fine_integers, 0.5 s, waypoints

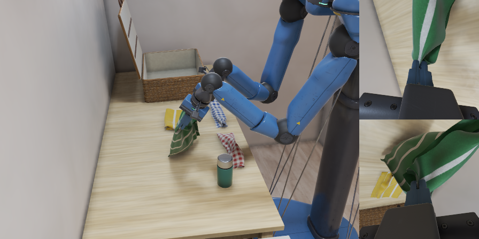R 516 -88 240, 48 -23 -85, 78 55 29, 3. L 583 44 239, 47 -23 -85, -76 39 -53, 3. Base. Camera 656 1140 926, -5 -86 -52, -99 9 -6
51612,-8803,23987,12708,22507,452,312,58250,4374,23947,-14459,23599,-6684,259,0,0,0

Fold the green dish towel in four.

51026,-11368,27157,10013,22516,1361,0,55125,2764,27151,-15814,21035,-7388,551,-4,-13,-1
